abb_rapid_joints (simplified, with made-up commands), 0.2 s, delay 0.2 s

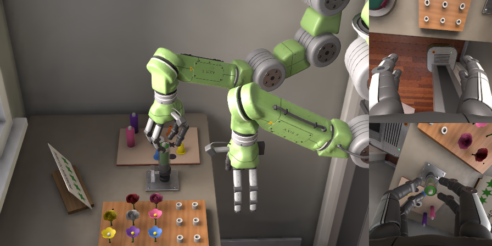R joints -18 -2 65 50 120 147 109, 514 -59 167, 0 0 -100, 88 48 0, 34, tips 18 -25 147, 18 25 147, -18 23 145, -18 -22 146. L joints -5 -61 95 83 108 162 -158, 346 177 207, 0 0 -100, 0 -100 0, 126, tips 18 74 147, 18 -74 147, -18 -74 147, -18 74 147. Torso joints 744. Base. Camera 573 1171 1168, -7 -79 -60, -100 8 0
T_ROB_R: MoveAbsJ [-17.7,-2.4,64.7,50.0,120.3,147.4,109.4], v10, fine, tool0;
T_ROB_R: g_MoveTo 33.7;
T_ROB_R: Set_thumb [18.4,-25.1,146.7];
T_ROB_R: Set_index [18.4,24.6,146.6];
T_ROB_R: Set_middle [-18.4,22.6,145.4];
T_ROB_R: Set_ring [-18.4,-22.1,145.6];
T_ROB_L: MoveAbsJ [-4.6,-60.7,95.1,83.1,107.7,161.8,-157.7], v10, fine, tool0;
T_ROB_L: g_MoveTo 126.1;
T_ROB_L: Set_thumb [18.4,74.0,146.6];
T_ROB_L: Set_index [18.4,-74.1,146.5];
T_ROB_L: Set_middle [-18.4,-74.1,146.5];
T_ROB_L: Set_ring [-18.4,74.1,146.5];
Set_torso [744.3];
Set_base [0.0,0.0,0.0];

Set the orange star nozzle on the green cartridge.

T_ROB_R: MoveAbsJ [-10.9,-8.9,73.0,48.7,119.5,148.3,104.1], v300, fine, tool0;
T_ROB_R: g_MoveTo 33.9;
T_ROB_R: Set_index [18.4,24.9,146.2];
T_ROB_R: Set_middle [-18.4,24.4,146.0];
T_ROB_R: Set_ring [-18.4,-25.1,146.3];
T_ROB_L: MoveAbsJ [-4.6,-59.9,93.7,83.6,108.1,161.4,-157.3], v30, fine, tool0;
Set_torso [748.2];
Set_base [-0.1,0.0,0.0];
